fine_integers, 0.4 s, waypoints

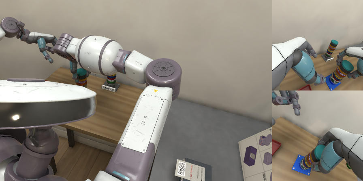R 652 363 166, 0 -2 -100, 98 20 0, 49, tips 22 22 153, 29 92 154, 5 91 154. L 652 529 218, 3 -71 -70, -100 -3 -1, 50, tips 21 -10 154, 21 -106 155, 8 -54 93. Camera 16 -301 792, 71 36 -61, 53 -84 12
65216,36252,16569,19823,24234,-203,4895,2164,2200,15294,2943,9190,15421,525,9081,15412,65184,52895,21819,17854,-17390,7547,4976,2095,-1019,15376,2119,-10625,15477,819,-5443,9273

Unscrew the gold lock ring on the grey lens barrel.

65077,36191,16698,9638,29959,-68,3418,2378,4723,14777,2900,7419,15032,568,8147,15214,65141,52957,21758,17854,-17386,7535,4985,2088,-1011,15375,2072,-10642,15473,820,-5440,9223
